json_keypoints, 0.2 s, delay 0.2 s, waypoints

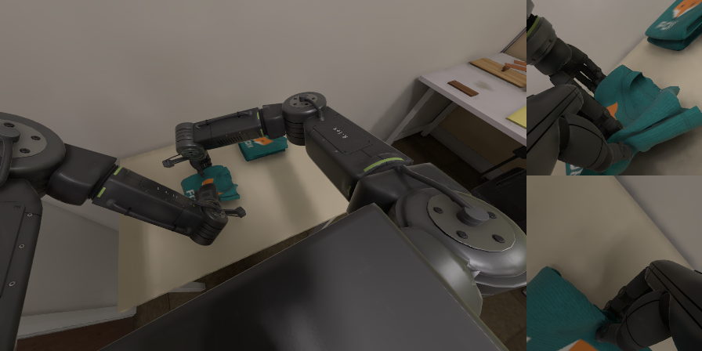R 532 10 62, -31 -1 -95, 95 3 -31, 3, tips 12 26 105, 18 42 105, 2 41 106, -11 39 103, -23 40 92. L 415 -3 62, 24 -3 -97, -97 10 -24, 2, tips 14 -31 105, 19 -47 106, 5 -46 105, -10 -42 103, -23 -41 92. Base. Camera 117 -31 598, 48 -24 -84, -44 -90 0
{"right": {"points": [569.1, 10.7, 175.6, 521.3, 9.3, 65.0, 542.9, 10.0, 58.0], "thumb": [12.1, 26.0, 105.3], "index": [17.9, 41.7, 105.4], "middle": [2.3, 41.0, 105.8], "ring": [-10.9, 39.2, 102.7], "little": [-22.9, 39.8, 92.2]}, "left": {"points": [386.5, 0.6, 178.2, 404.5, -1.5, 59.0, 426.1, -3.6, 64.5], "thumb": [14.2, -31.3, 105.0], "index": [18.7, -47.0, 106.5], "middle": [5.1, -45.7, 104.7], "ring": [-10.4, -42.2, 102.7], "little": [-22.9, -40.9, 92.0]}, "base": [0.0, 0.0, 0.000]}

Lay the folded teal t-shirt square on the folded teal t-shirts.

{"right": {"points": [569.4, 10.9, 177.3, 522.9, 9.1, 66.3, 541.9, 9.8, 60.1], "thumb": [17.2, 65.8, 84.4], "index": [15.1, 21.3, 94.3], "middle": [4.9, 29.1, 98.8], "ring": [-10.6, 38.9, 102.2], "little": [-22.8, 40.2, 92.1]}, "left": {"points": [386.9, 0.9, 180.6, 405.7, -1.1, 61.7, 425.0, -3.1, 66.5], "thumb": [17.3, -66.2, 85.0], "index": [15.6, -25.2, 96.1], "middle": [4.3, -37.8, 100.8], "ring": [-10.2, -39.5, 101.7], "little": [-22.8, -40.8, 92.0]}, "base": [0.1, -0.4, 0.000]}
